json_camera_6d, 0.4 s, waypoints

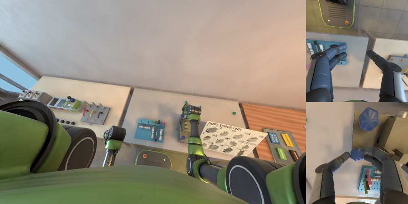R 290 118 959, 0 51 86, 5 86 -51, 31, tips 0 -25 144, 12 23 145, -12 24 145. L -263 274 749, 0 51 86, -99 -14 9, 48, tips 0 33 145, 12 -32 146, -12 -32 147. Base. Camera 1022, 0 -51 -86
{"right": {"position": [0.290, 0.118, 0.959], "rotation": [0.999, -0.042, 0.027, 0.050, 0.860, -0.508], "gripper": 0.031, "thumb": [0.000, -0.025, 0.144], "index": [0.012, 0.023, 0.145], "middle": [-0.012, 0.024, 0.145]}, "left": {"position": [-0.263, 0.274, 0.749], "rotation": [-0.164, 0.850, -0.500, -0.986, -0.140, 0.086], "gripper": 0.048, "thumb": [0.000, 0.033, 0.145], "index": [0.012, -0.032, 0.146], "middle": [-0.012, -0.032, 0.147]}, "base": [0.000, 0.000, 0.000]}

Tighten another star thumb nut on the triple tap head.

{"right": {"position": [0.290, 0.118, 0.958], "rotation": [0.995, -0.082, 0.051, 0.096, 0.857, -0.507], "gripper": 0.042, "thumb": [0.000, -0.030, 0.145], "index": [0.012, 0.029, 0.147], "middle": [-0.012, 0.029, 0.147]}, "left": {"position": [-0.263, 0.274, 0.749], "rotation": [-0.164, 0.851, -0.500, -0.986, -0.140, 0.086], "gripper": 0.048, "thumb": [0.000, 0.033, 0.145], "index": [0.012, -0.032, 0.146], "middle": [-0.012, -0.032, 0.147]}, "base": [0.000, 0.000, 0.000]}
